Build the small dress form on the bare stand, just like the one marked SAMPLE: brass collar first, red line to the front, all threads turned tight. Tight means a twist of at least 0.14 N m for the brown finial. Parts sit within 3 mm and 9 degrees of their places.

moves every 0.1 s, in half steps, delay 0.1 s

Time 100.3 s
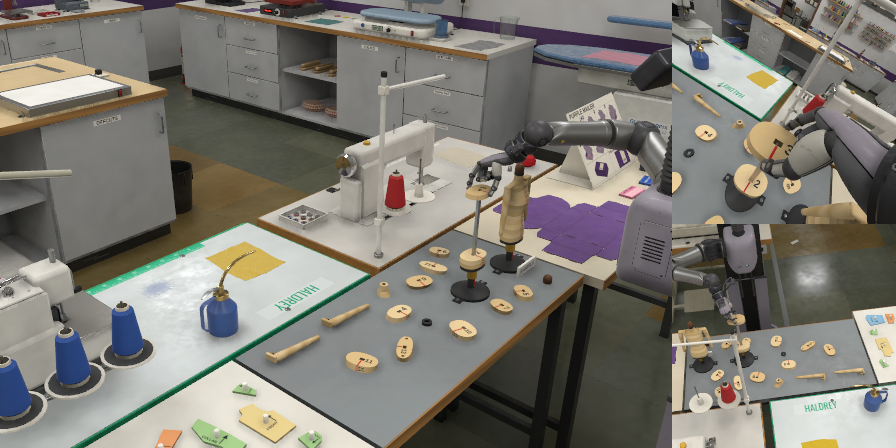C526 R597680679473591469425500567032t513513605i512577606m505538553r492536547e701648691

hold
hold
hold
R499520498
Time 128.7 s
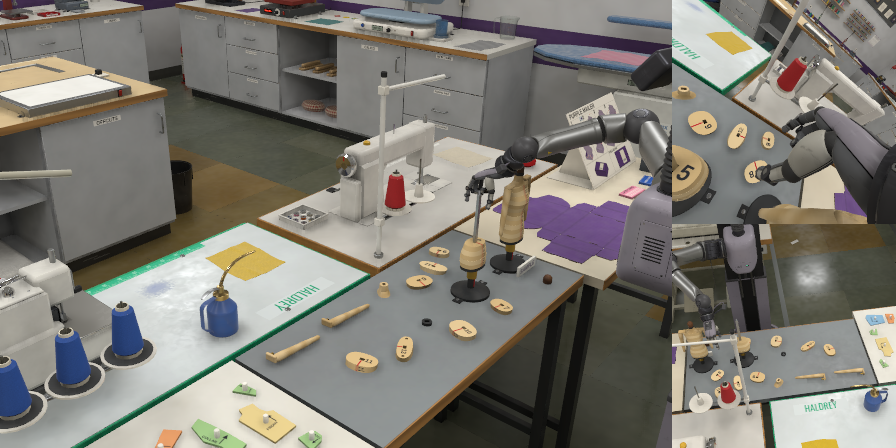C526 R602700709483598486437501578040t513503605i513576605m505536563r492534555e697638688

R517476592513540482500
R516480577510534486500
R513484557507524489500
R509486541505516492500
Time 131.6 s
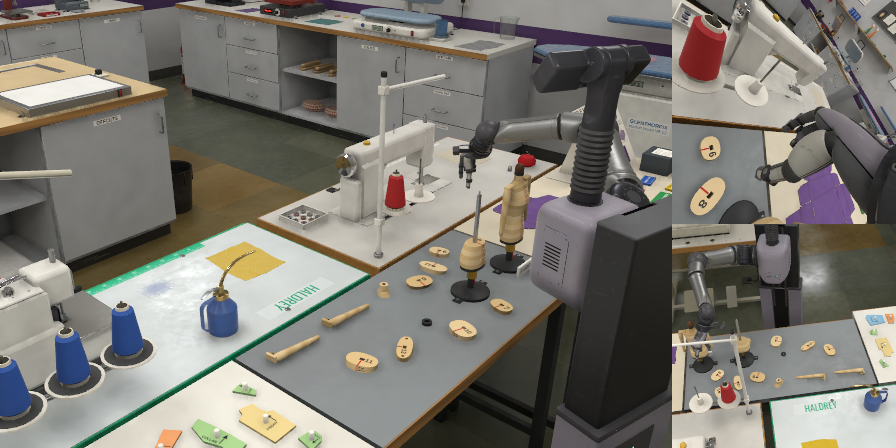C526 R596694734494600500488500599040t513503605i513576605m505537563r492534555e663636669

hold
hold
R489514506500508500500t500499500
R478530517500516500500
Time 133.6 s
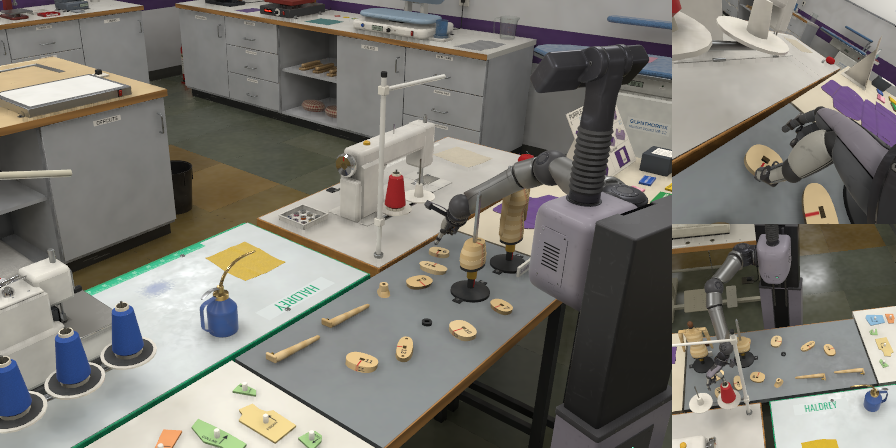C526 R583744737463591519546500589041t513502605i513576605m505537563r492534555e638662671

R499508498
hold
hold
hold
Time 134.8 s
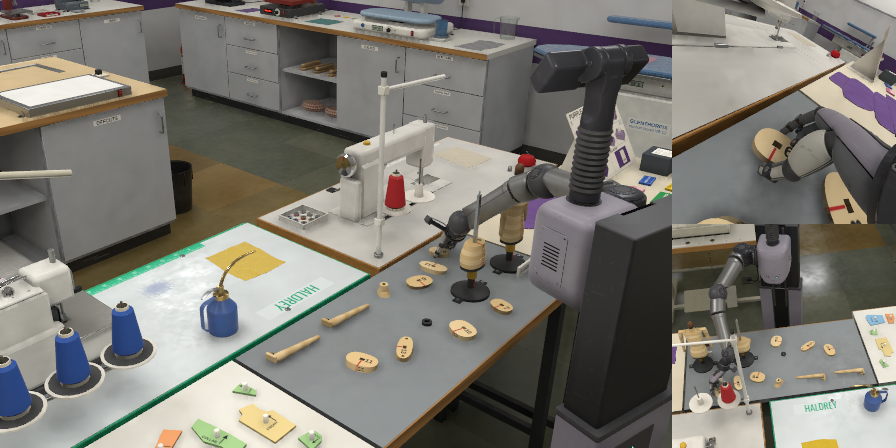C526 R582754736462590519546500589032t513508605i513568605m505537562r492534555e635669670

Rt500504500i500495500
Rt500504500i500495500
Rt500505499i500495499
R501498497t500513498i501487497m500500498r500500498
Rt501521496i502480495m500500497
Rt501522496i502480495r500500497
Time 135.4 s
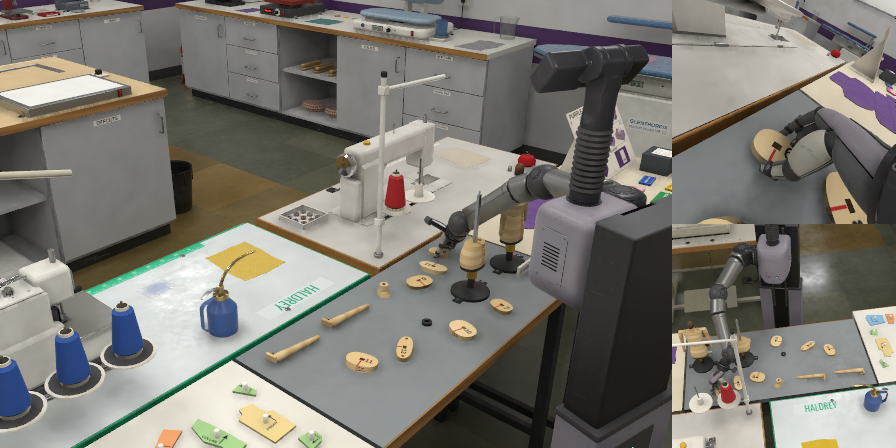C526 R582755736462591519546500589026t513511604i513564605m505537561r492534554e635670669

Rt501523496i502479495m500500497
Rt502523496r500500498
R499494498m500500497r500500498
R499474496499498498500r500500498
R499446492499494496500
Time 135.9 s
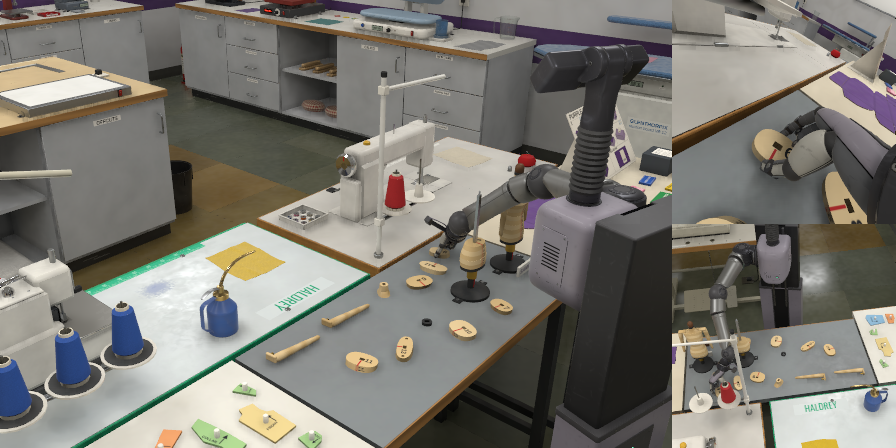C526 R582754736462591519546500589025t513513605i512564605m505537557r492534551e635670670

R499410485496486491500t501522495i503478494m500500498r500500498
R497384475495476487500
R501368468494466483500
R502362459495460481500m500501498r500501498e563392502
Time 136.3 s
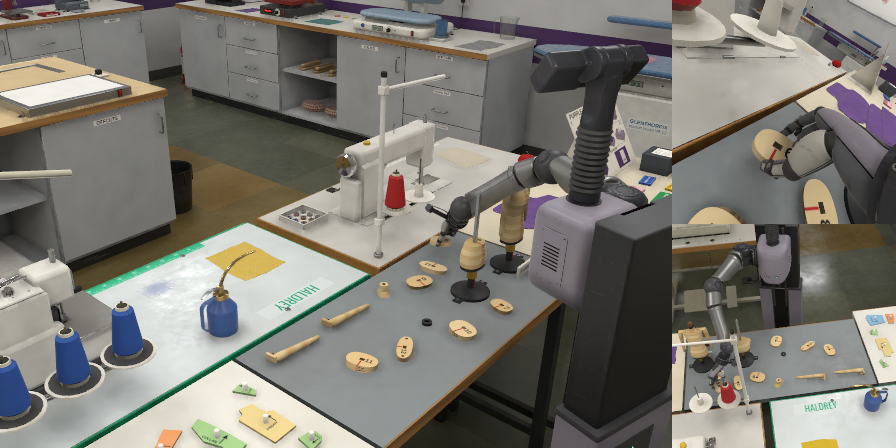C526 R582741734465593515538500592025t513513604i512564605m505537555r492534549e639660671

R508364452496454484500e576400497
R510370447498452488500
R515378443499450496500
R520386439498448501500r500501500
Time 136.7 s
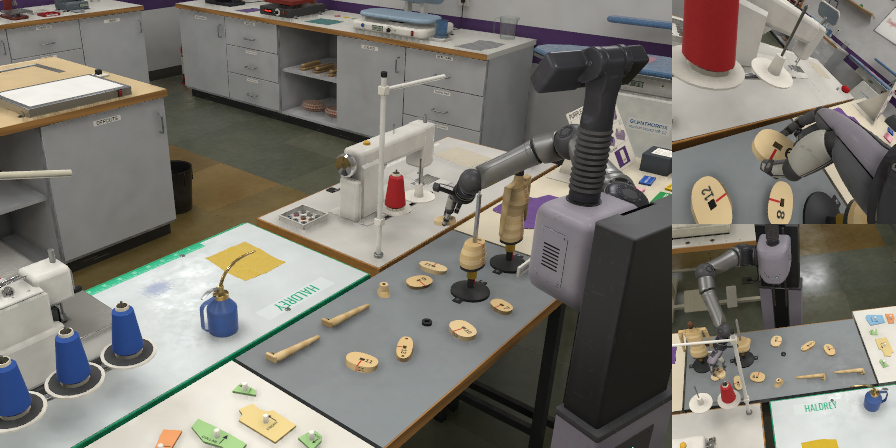C526 R584718726470595504512499599025t513513604i512564605m505538553r492535547e653640671

R522390432500448504500
R521392426498448507500
R521390419498448507500
R519386414498448507500
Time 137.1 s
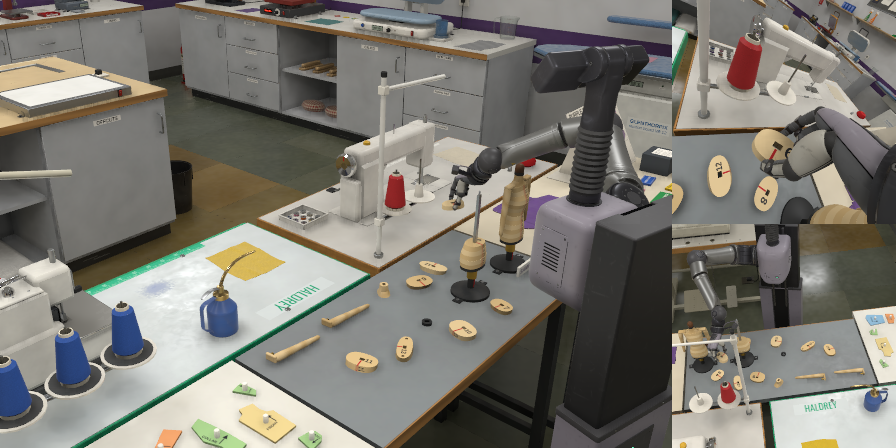C526 R587704717468595496488500599025t513513604i512564605m505538553r492536547e665633668

R519384409498448507500
R519384408496448508500e595498464
R521392407495448508500
R522404406495448508500
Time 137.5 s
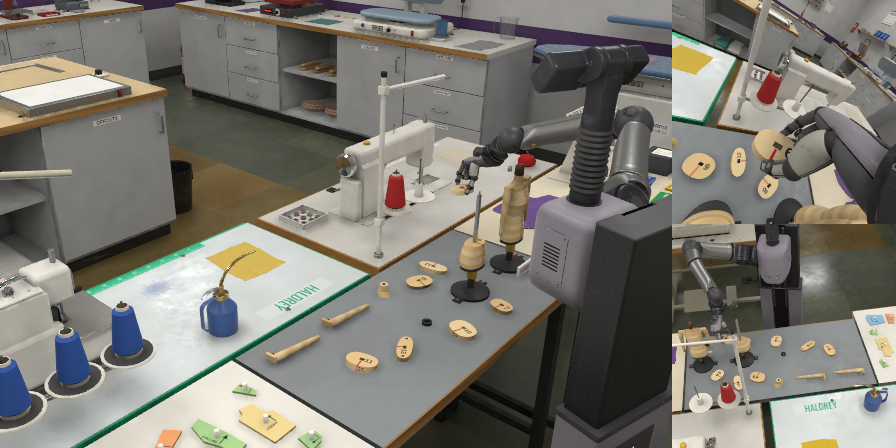C526 R590684701467593485458500591025t513513604i512564605m505538553r492536547e684630660

R525426407495448508500
R526448411496450506500
R524470421496454506500
R522488432495460504500
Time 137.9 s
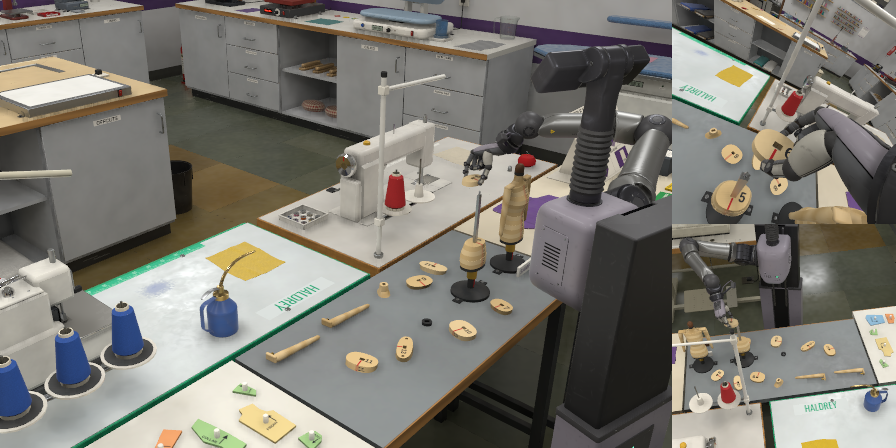C526 R594674687469592474436500577025t513513604i512564605m505538553r492536547e695635657

R515502449497470503500
R510510464496480501500
R505512479498488501500
R502510489
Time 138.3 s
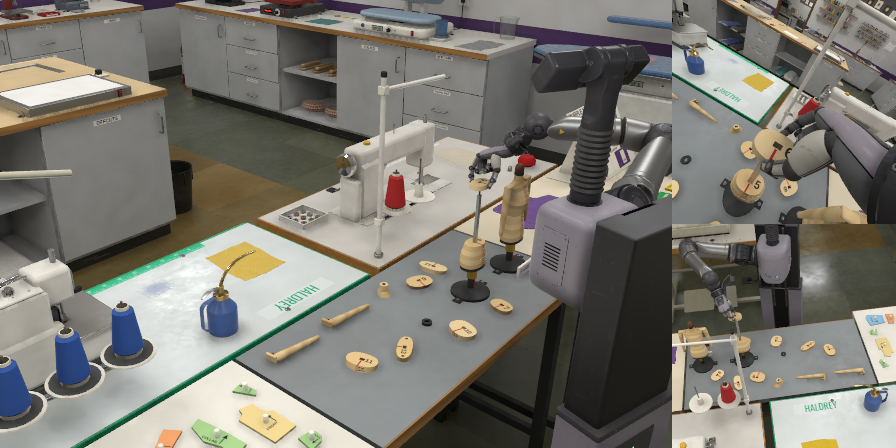C526 R596675681471591469427500568025t513513604i512564605m505538553r492536547e698638656

hold
hold
R499502498
R499500498
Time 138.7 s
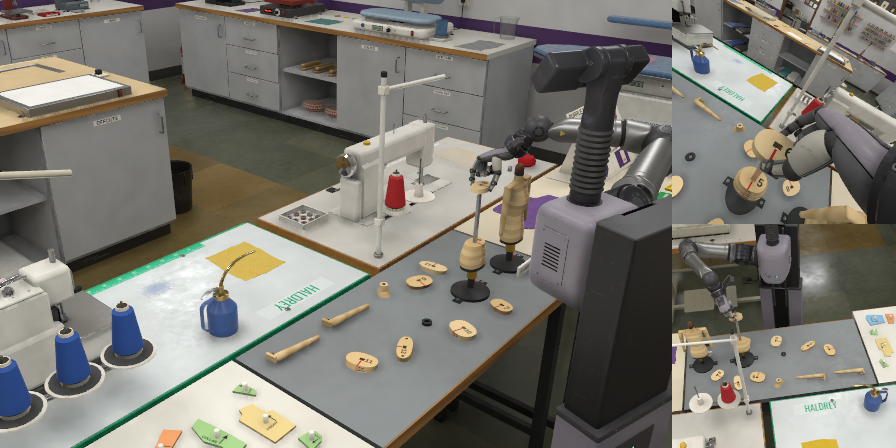C526 R597676680472591468425500566025t513513604i512564605m505538553r492536547e698639656

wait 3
R496502500501500497500
R494506500500500496500
R493512498t500521495r500501499
R495514498500502496500
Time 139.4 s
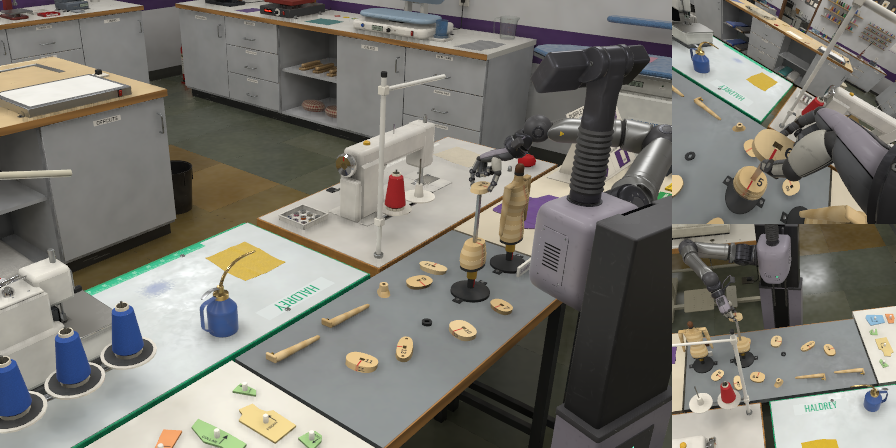C526 R597677680473591468425501566025t513513604i512564605m505538553r492536547e698639656

R497514499
R497514499
R497514499
R497516499
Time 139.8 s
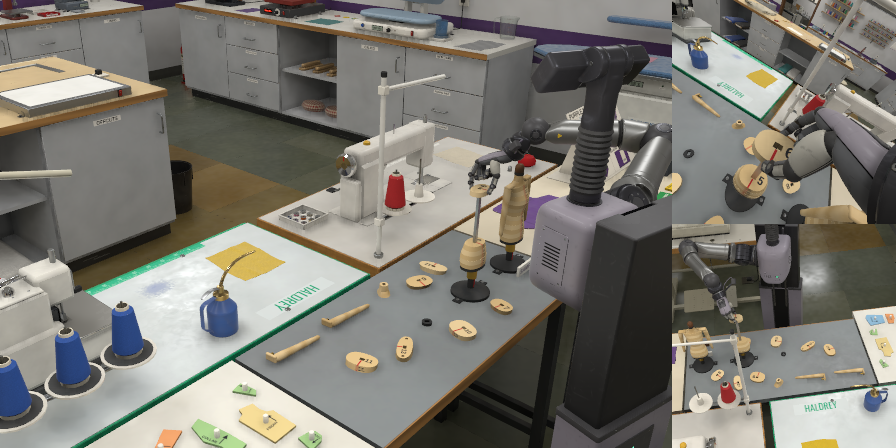C526 R596679680474591469426502567026t511512604i512564605m505538553r492537546e697638657

R499512498
hold
hold
hold
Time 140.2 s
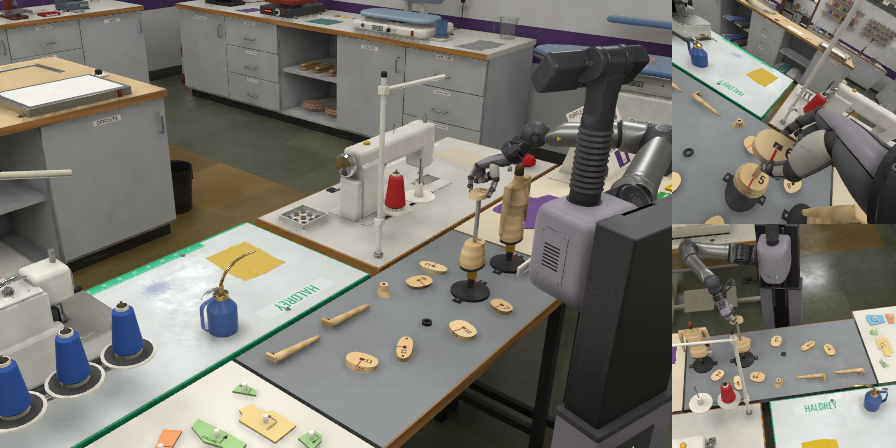C526 R596681680474591469426502567026t511512604i512564605m505538553r492537546e697639657

R499520498
R499544498
R499574498500502500500
R500596500t503522496i503478495
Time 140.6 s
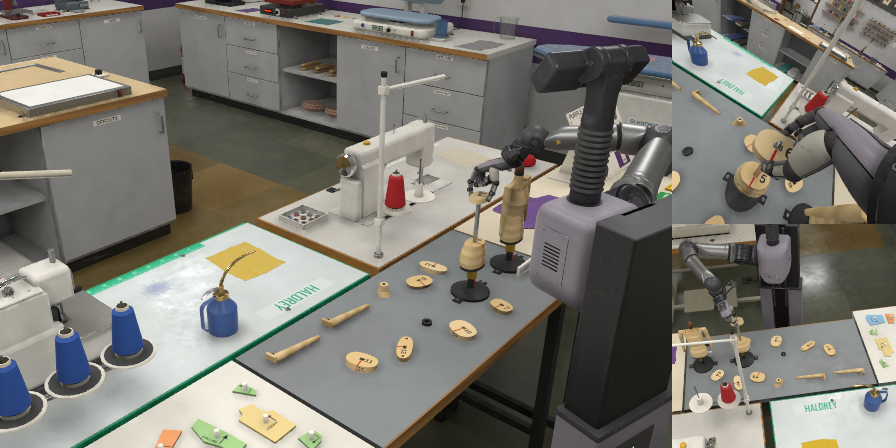C526 R596685680474591469426502567026t511512604i512564605m505538553r492537546e697640657

R500608500500504500500
R499614498
R499606498
R499594496
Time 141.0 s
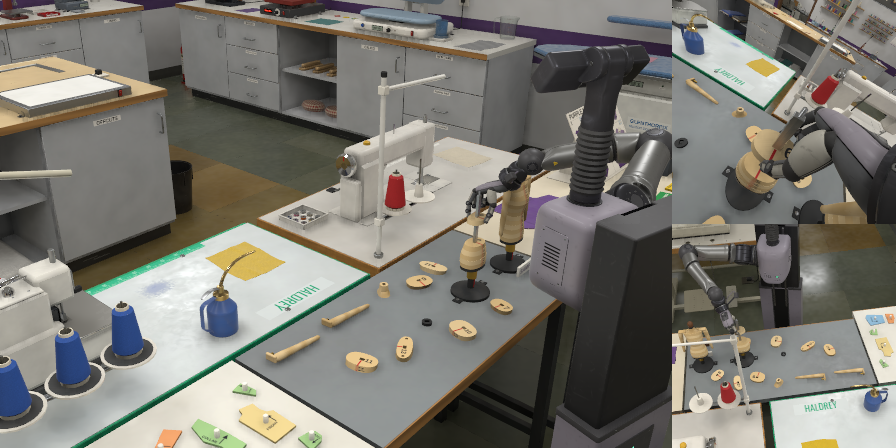C526 R596701680473591469427502568026t512512604i513563605m505538553r492537546e696643659

R499574498
R499554498t501517497i501484496
R499532498t500506499i500494499
R499518498t500499500i500501500
